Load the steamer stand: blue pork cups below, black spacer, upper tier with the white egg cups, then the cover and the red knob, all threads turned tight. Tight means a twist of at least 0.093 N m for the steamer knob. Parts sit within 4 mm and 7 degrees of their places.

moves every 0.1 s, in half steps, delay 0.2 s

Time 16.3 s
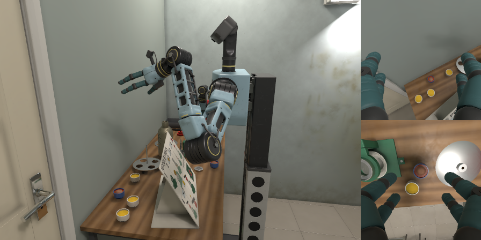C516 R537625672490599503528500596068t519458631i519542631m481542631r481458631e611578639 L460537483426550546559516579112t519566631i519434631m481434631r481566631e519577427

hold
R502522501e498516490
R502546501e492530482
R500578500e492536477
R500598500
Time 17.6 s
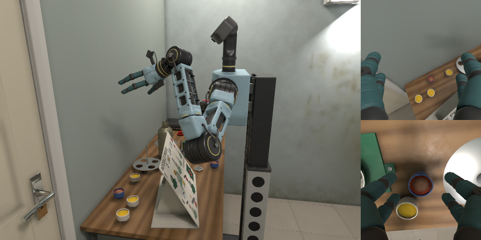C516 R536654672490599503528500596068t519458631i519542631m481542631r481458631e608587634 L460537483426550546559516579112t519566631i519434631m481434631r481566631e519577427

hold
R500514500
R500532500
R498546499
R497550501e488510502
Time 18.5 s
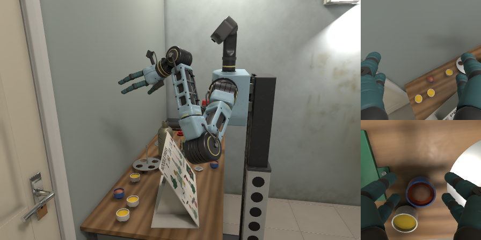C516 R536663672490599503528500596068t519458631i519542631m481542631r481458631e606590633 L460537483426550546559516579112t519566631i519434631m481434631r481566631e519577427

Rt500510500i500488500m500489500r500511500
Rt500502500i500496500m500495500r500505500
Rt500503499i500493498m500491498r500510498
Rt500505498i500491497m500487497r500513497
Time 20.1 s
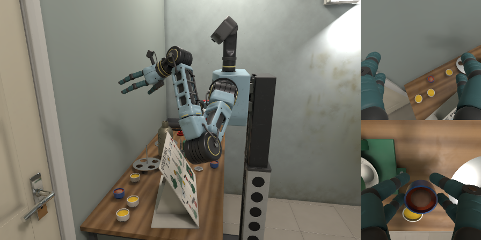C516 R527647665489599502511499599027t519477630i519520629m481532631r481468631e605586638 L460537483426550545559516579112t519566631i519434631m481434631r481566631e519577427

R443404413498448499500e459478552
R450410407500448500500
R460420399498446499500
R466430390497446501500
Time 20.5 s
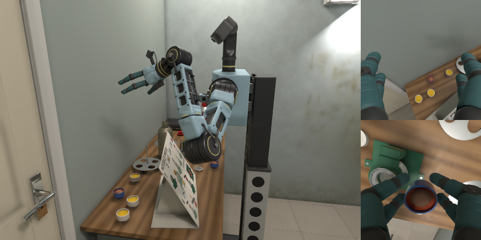C516 R517631651490599499482499598027t519477630i519520629m481532631r481468631e599583646 L460537483426550545559516579112t519566631i519434631m481434631r481566631e519577427

R467446378497446501500
R464462368497448501500
R456478362497448501500
R451494364498452499500
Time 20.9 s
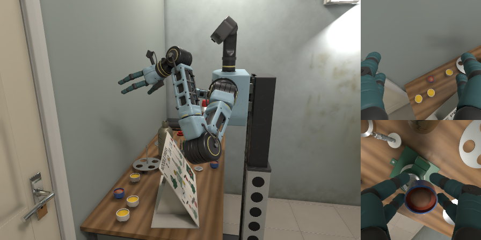C516 R511622632490599496454499589027t519477630i519520629m481532631r481468631e589579654 L460537483426550545559516579112t519566631i519434631m481434631r481566631e519577427

R442508369498456499500e359534506
R431518374498460499500
R421524374497462501500
R414526373499462502500
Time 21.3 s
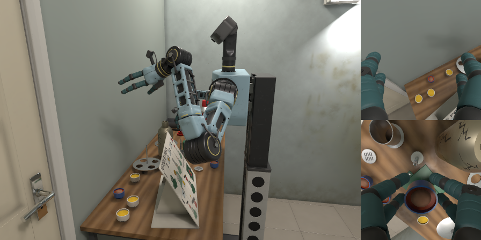C516 R502622612493600493434500575027t519477630i519520629m481532631r481468631e568582658 L460537483426550545559516579112t519566631i519434631m481434631r481566631e519577427

R408530377499464502500
R404534382499466502500
R401540389499466502500
R398542397499466502500
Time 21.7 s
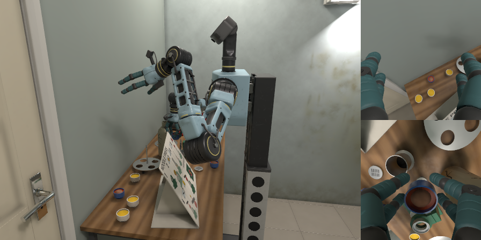C516 R490626594494600492422500562027t519477630i519520629m481532631r481468631e552593648 L460537483426550545559516579112t519566631i519434631m481434631r481566631e519577427

R392546405499466502500
R387548413498468504500
R379552426498468504500
R375556441498466504500
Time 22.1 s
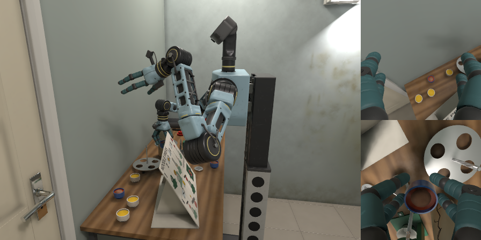C516 R471635576497600491411501545027t519477630i519520629m481532631r481468631e530597629 L460537482426550545559516579112t519566631i519434631m481434631r481566631e519577427

R373558466498466504500
R376558491500468504500
R392548513500474504500
R417538528500480504500
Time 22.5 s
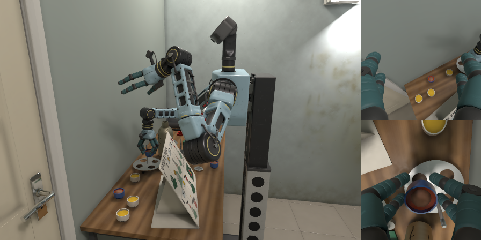C516 R453643569498599490405502530027t519477630i519520629m481532631r481468631e519594619 L460537482426550545559516579112t519566631i519434631m481434631r481566631e519577427

R450522527
R475510518
hold
hold
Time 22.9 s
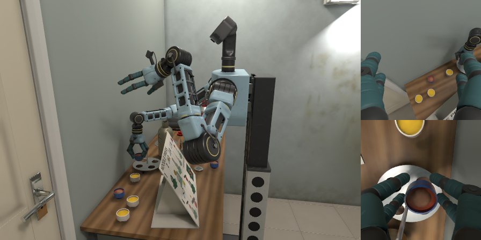C516 R439649572499599490402501519027t519477630i519520629m481532631r481468631e510586609 L460537482426550545559516579112t519566631i519434631m481434631r481566631e519577427

hold
hold
R504514506
R504530510
R504542510
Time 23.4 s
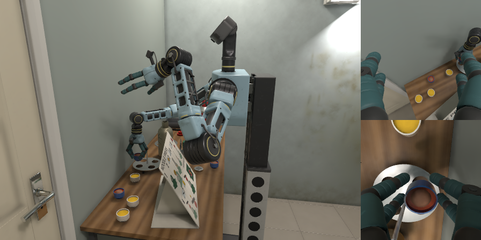C516 R439649573498599490402500519027t519477630i519520629m481532631r481468631e510586609 L460537482426550546559516579112t519566631i519434631m481434631r481566631e519577427

R503542508
R503536503500498500500
R504528502
hold
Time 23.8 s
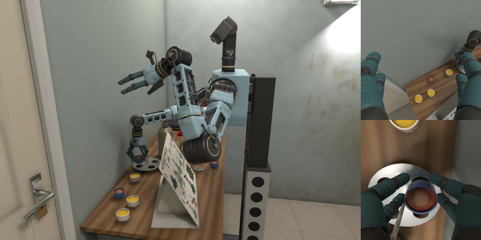C516 R439656574498599490402500519027t519477630i519520629m481532631r481468631e511587607 L460537482426550546559516579112t519566631i519434631m481434631r481566631e519577427

R504508502
hold
hold
hold
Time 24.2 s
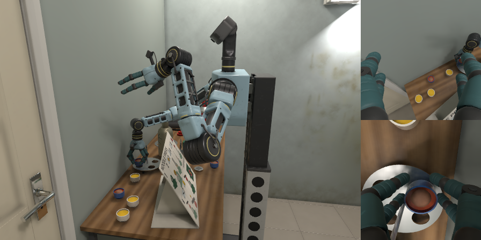C516 R439659574498599490402500518027t519477630i519520629m481532631r481468631e511587606 L460537482426550546559516579112t519566631i519434631m481434631r481566631e519577427

hold
hold
R504496502
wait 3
R504500502
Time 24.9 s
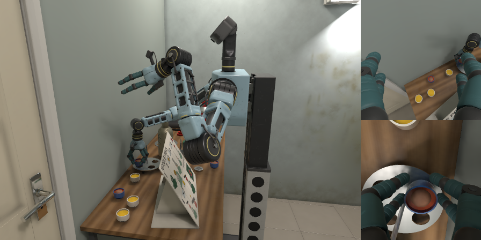C516 R439659574498599490402500518027t519477630i519520629m481532631r481468631e511588606 L460537482426550546559516579112t519566631i519434631m481434631r481566631e519577427

R504504502
R504508502
R502510501
R502508501
hold
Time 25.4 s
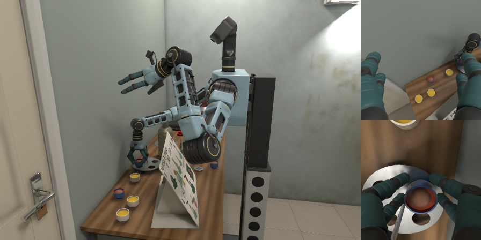C516 R440660574498599490402500518027t519477630i519520629m481532631r481468631e511588606 L460537482426550546559516579112t519566631i519434631m481434631r481566631e519577427

hold
hold
R503502503
R503504503
R504504502
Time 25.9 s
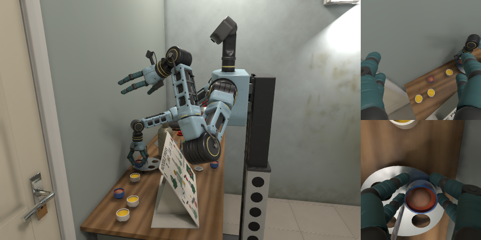C516 R439661574498599490402500518027t519477630i519520629m481532631r481468631e511588605 L460537482426550546559516579112t519566631i519434631m481434631r481566631e519577427

R504502502
hold
hold
hold
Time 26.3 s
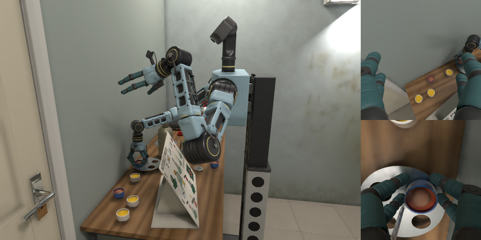C516 R440662574498599490402500518027t519477630i519520629m481532631r481468631e511588605 L460537482426550546559516579112t519566631i519434631m481434631r481566631e519577427

R504502502
R502504501t500499500
Rt500495501i500505502m500493499r500507499
Rt500487501i500515502m500502500r500498500
Rt500483501i500521502m500509500r500491500
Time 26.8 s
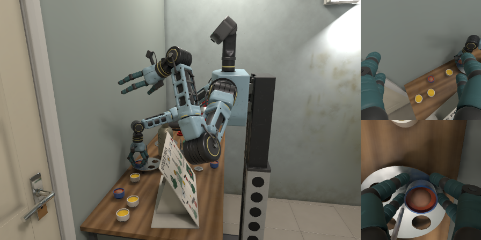C516 R440662574498599490402500518029t519476630i519521629m481532631r481468631e511588605 L460537482426550546559516579112t519566631i519434631m481434631r481566631e519577427

Rt500486501m500510500r500490500
Ri500511500
Rt500497500m500504500r500496500
hold
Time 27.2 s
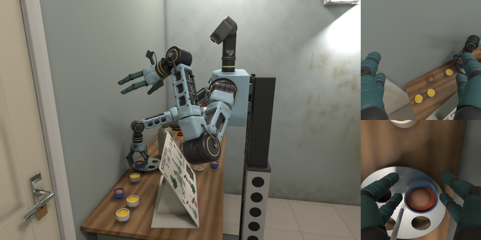C516 R439662574498599490402500518065t519459631i519540631m481541631r481459631e510587604 L460537482426550546559516579112t519566631i519434631m481434631r481566631e519577427

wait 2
R508472501
R513446499500502500500
R535414495502502501500e517510557
R558398492504502500500e524512567
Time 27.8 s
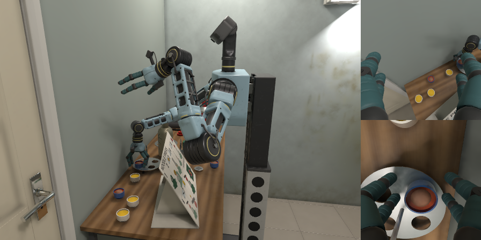C516 R440661574498599490402500518068t519458631i519542631m481542631r481458631e511588607 L460537482426550546559516579112t519566631i519434631m481434631r481566631e519577427

R584390490507502499500
R601394492508502497500
R613402500
R618410515501502498500
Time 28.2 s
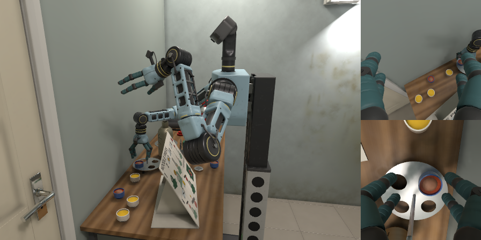C516 R448645572497600492402499520068t519458631i519542631m481542631r481458631e516591618 L460537483426550546559516579112t519566631i519434631m481434631r481566631e519577427

R618428539494500500500
R616446564487500499500
R612468579483500499500
R608484578483502499500
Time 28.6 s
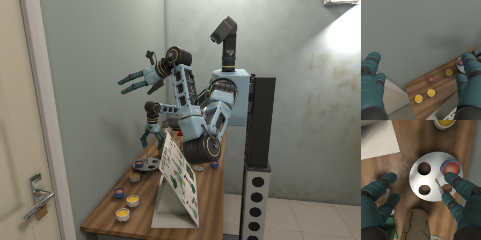C516 R466631575496600492402498520068t519458631i519542631m481542631r481458631e527594630 L460537482426550546559516579112t519566631i519434631m481434631r481566631e519577427

R608494547489506500500
R611496510496510498500
R615502468503510497500
R618508437506510496500
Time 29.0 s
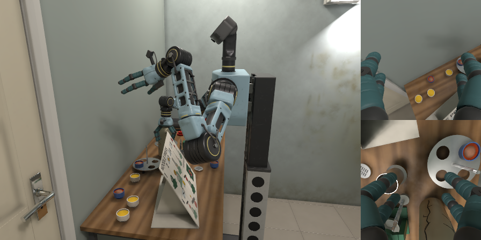C516 R484628585495599484403499522068t519458631i519542631m481542631r481458631e543594643 L460537483426550546559516579112t519566631i519434631m481434631r481566631e519577427

R617516417
R613522406503506497500
R608526407
R601528408e514538452
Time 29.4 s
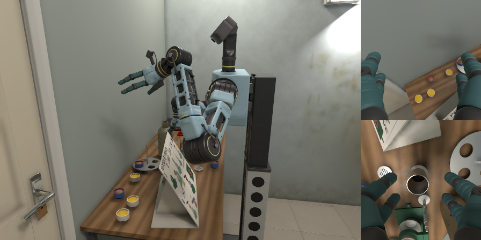C516 R502630575495599487404499527068t519458631i519542631m481542631r481458631e549599640 L460537482426550546559516579112t519566631i519434631m481434631r481566631e519577427

R588524420
R570520436498498499500
R545514460
R524508480
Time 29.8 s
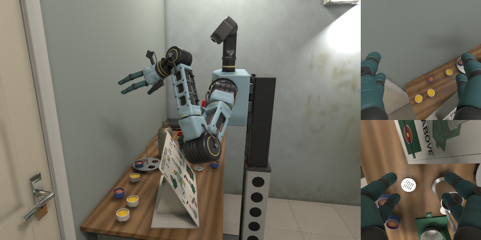C516 R517634561495599488404499528068t519458631i519542631m481542631r481458631e551604632 L460537482426550546559516579112t519566631i519434631m481434631r481566631e519577427

hold
R504500500
hold
hold
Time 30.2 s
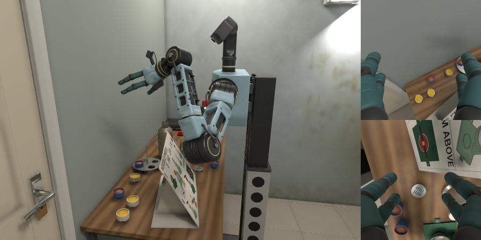C516 R521636557496599487404500528068t519458631i519542631m481542631r481458631e552606631 L460537482426550546559516579112t519566631i519434631m481434631r481566631e519577427

hold
hold
R501502503
hold
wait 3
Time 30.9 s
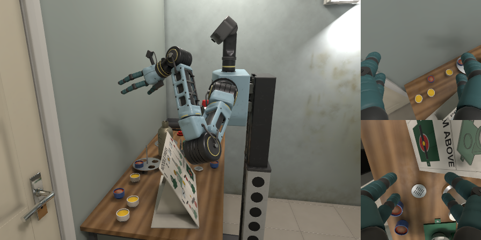C516 R521636557496599487404500528068t519458631i519542631m481542631r481458631e552605631 L460537482426550546559516579112t519566631i519434631m481434631r481566631e519577427

B498497505
B494491514
B490483526
B486476536
B482469546
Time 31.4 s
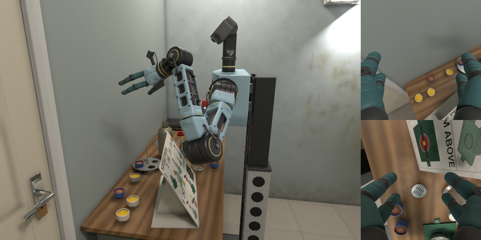C516 R522636557497599487403500525068t519458631i519542631m481542631r481458631e551605633 L462537481425550544557515580112t519566631i519434631m481434631r481566631e525577428

B478463554
B476458563
B474454570
B472450576
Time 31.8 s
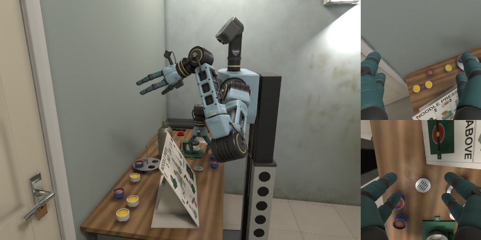C516 R530636563498599487401500512068t519458631i519542631m481542631r481458631e548605642 L482537479420550533546516587112t519566631i519434631m481434631r481566631e553577435

B470446580
B469443583
B469442585
B469442585
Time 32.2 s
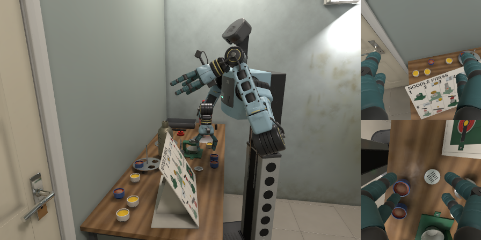C516 R540636572501599487400500490068t519458631i519542631m481542631r481458631e540605654 L511537480415550515526516595112t519566631i519434631m481434631r481566631e591577453

B469443585
B470445582
B472448578
B473451573
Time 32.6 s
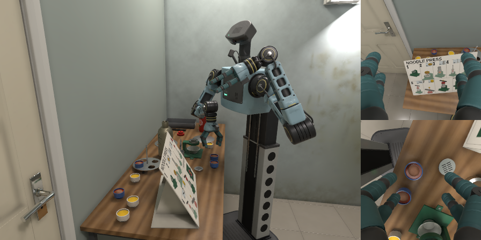C516 R549636585504599487406500466068t519458631i519542631m481542631r481458631e529605664 L543537489413550494502516599112t519566631i519434631m481434631r481566631e627577482

B475455567
B477460559
B481466550
B484473541
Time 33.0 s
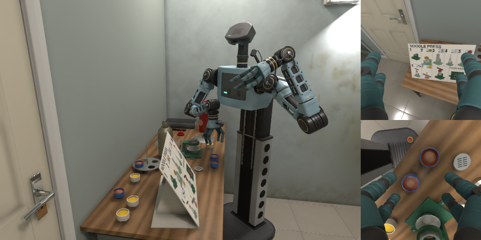C516 R554636598507599488415499448068t519458631i519542631m481542631r481458631e519605671 L567537502416550477482516597112t519566631i519434631m481434631r481566631e649577511

B488480532
B491487521
B496494510
hold
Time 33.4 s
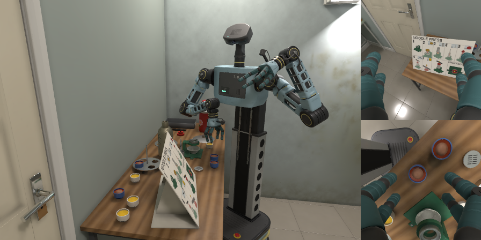C516 R555636605508599489421500439068t519458631i519542631m481542631r481458631e513605673 L579537512420550467472516595112t519566631i519434631m481434631r481566631e659577526

hold
hold
hold
hold
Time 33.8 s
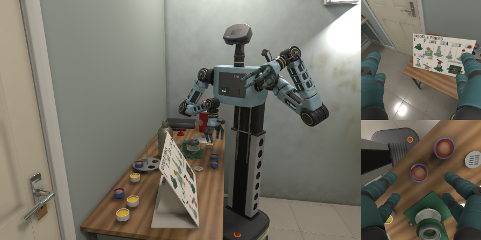C516 R555636605508599489421500438068t519458631i519542631m481542631r481458631e513605673 L580537511420550467471516594112t519566631i519434631m481434631r481566631e659577527

R502520505498508499500
R502542501495518496500
R504570500493530495500
R504584500492536494500
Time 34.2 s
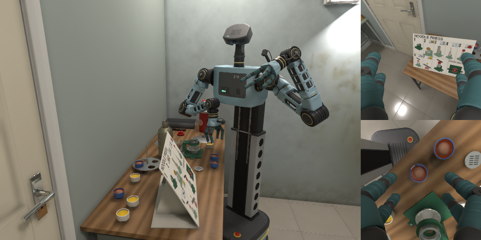C516 R555637605508599489420500440068t519458631i519542631m481542631r481458631e514606675 L580537512420550467471516594112t519566631i519434631m481434631r481566631e659577527

R506582502491534496500
R506570502491530496500
R504544502
hold
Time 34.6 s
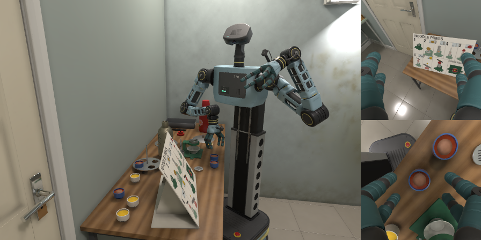C516 R556650604508598484411500455068t519458631i519542631m481542631r481458631e517606681 L580537512420550467471516594112t519566631i519434631m481434631r481566631e659577527

R501508503
R501502503
hold
hold
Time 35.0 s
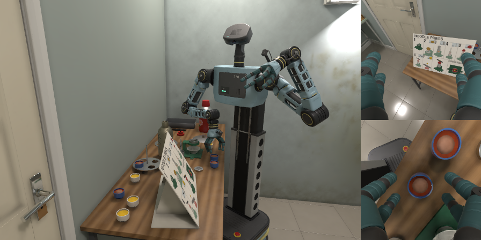C516 R556654604508598481408500461068t519458631i519542631m481542631r481458631e518606683 L580537511420550467471516594112t519566631i519434631m481434631r481566631e659577527

hold
hold
R500498500
hold
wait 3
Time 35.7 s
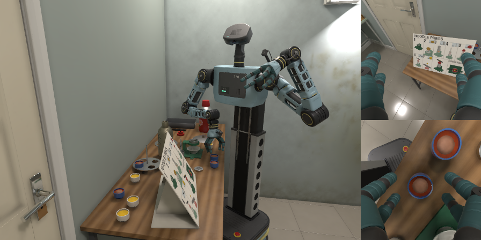C516 R556654604508598481408500461068t519458631i519542631m481542631r481458631e518606683 L580537511420550467471516594112t519566631i519434631m481434631r481566631e659577527

R503516499
R505532498
R506546496
R505550498
R503546499
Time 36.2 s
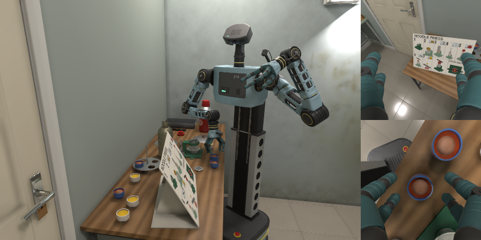C516 R557657603508598481408500461068t519458631i519542631m481542631r481458631e519606682 L580537512420550467471516594112t519566631i519434631m481434631r481566631e659577527

R502536501t500506500i500494500m500494500r500506500
R499524502498502499500t500512500i500488500m500488500r500512500
R499514502t500512500i500488500m500488500r500512500
Rt500511500i500488500m500488500r500511500
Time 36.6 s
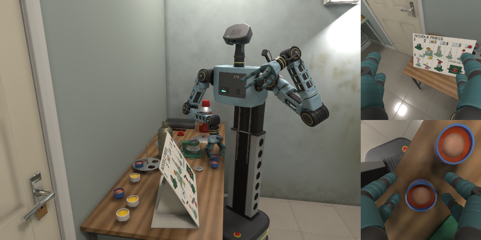C516 R557664603508598481408500461063t519461631i519540631m481540631r481460631e520607682 L580537511420550467471516594112t519566631i519434631m481434631r481566631e659577527

Rt500502499i500495499m500495499r500505499
Rt500503499i500493499m500491498r500509498
Rt500504498i500491498m500487497r500513497
Rt500505499
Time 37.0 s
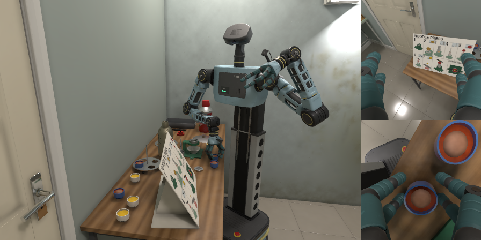C516 R557665603508598481408500461040t519471631i519528631m481532631r481467631e520607683 L580537512420550467471516594112t519566631i519434631m481434631r481566631e659577527

hold
Rt500501500
hold
hold
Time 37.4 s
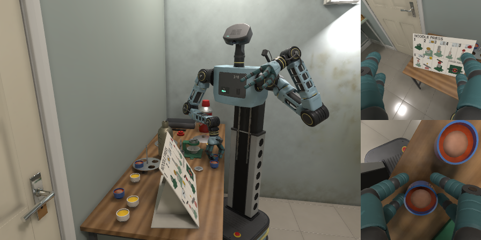C516 R557665603508598481408500461027t519476629i519520629m481532631r481468631e520607683 L580537511420550467471516594112t519566631i519434631m481434631r481566631e659577527

R497480501e488496497
R491458501
R470430494500498500500
R448416485
R425410477
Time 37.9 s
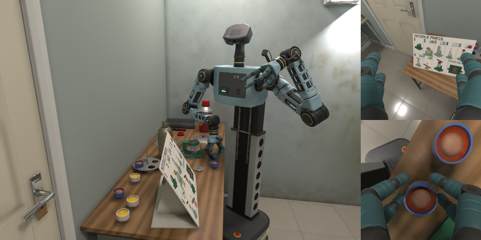C516 R556660602508598480408500461027t519476629i519520629m481532631r481468631e518606682 L580537511420550467471516594112t519566631i519434631m481434631r481566631e659577527

R410412471500498500500
R398414468
R393420466500498500500
R387428465
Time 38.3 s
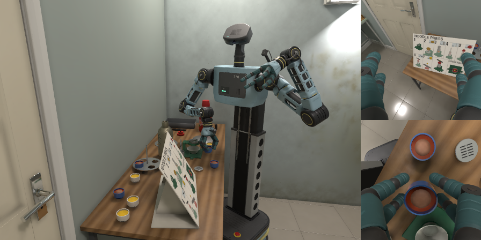C516 R542646598509598481408500460027t519476629i519520629m481532631r481468631e511603680 L580537511420550467471516594112t519566631i519434631m481434631r481566631e659577527

R382436466
R374450469e449464481
R370460474
R367474481
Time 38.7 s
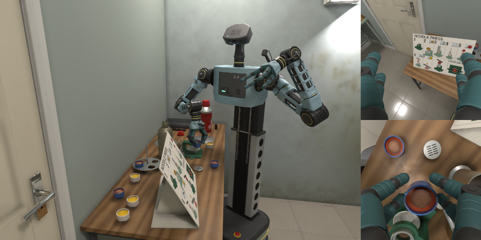C516 R523635592509598481408501460027t519476629i519520629m481532631r481468631e503598676 L580537512420550467471516594112t519566631i519434631m481434631r481566631e659577527

R365484487499500502500
R363498490499498502500
R361508490
R364520484499498502500
